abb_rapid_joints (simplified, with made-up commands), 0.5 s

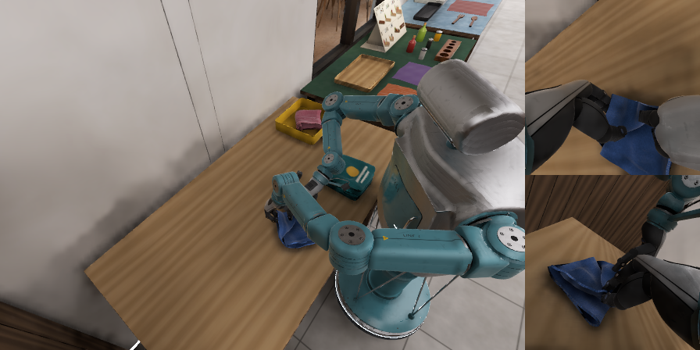R joints 66 54 -94 132 1 -50 79, 435 -90 849, 24 26 -93, 83 44 34, 0, tips 16 36 125, 24 51 126, 3 50 126. L joints 97 -2 -102 68 83 -70 52, 506 -62 867, -40 15 -91, -85 32 42, 34, tips 15 -23 124, 21 -71 125, 4 -72 125. Torso joints 264. Base. Camera 548 473 1719, 3 -66 -75, -100 4 -7
T_ROB_R: MoveAbsJ [66.4,53.8,-93.6,132.3,1.3,-50.2,79.4], v10, fine, tool0;
T_ROB_R: g_MoveTo 0.0;
T_ROB_R: Set_thumb [16.0,36.1,125.0];
T_ROB_R: Set_index [23.5,51.4,126.1];
T_ROB_R: Set_middle [3.1,50.1,125.8];
T_ROB_L: MoveAbsJ [97.0,-1.9,-102.1,67.8,82.9,-70.3,51.6], v10, fine, tool0;
T_ROB_L: g_MoveTo 33.8;
T_ROB_L: Set_thumb [15.4,-22.5,124.2];
T_ROB_L: Set_index [21.1,-71.0,125.4];
T_ROB_L: Set_middle [4.1,-71.7,125.0];
Set_torso [264.4];
Set_base [0.0,0.0,0.0];

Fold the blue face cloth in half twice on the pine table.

T_ROB_R: MoveAbsJ [66.5,53.8,-93.5,132.4,1.4,-50.3,79.4], v10, fine, tool0;
T_ROB_R: Set_thumb [16.7,55.3,118.2];
T_ROB_R: Set_index [19.9,37.9,120.0];
T_ROB_R: Set_middle [4.1,44.2,122.2];
T_ROB_L: MoveAbsJ [94.1,-3.8,-97.5,64.3,79.5,-73.0,48.3], v40, fine, tool0;
T_ROB_L: g_MoveTo 32.6;
T_ROB_L: Set_thumb [15.4,-23.0,124.3];
T_ROB_L: Set_index [21.1,-70.0,125.3];
T_ROB_L: Set_middle [4.1,-69.7,124.7];
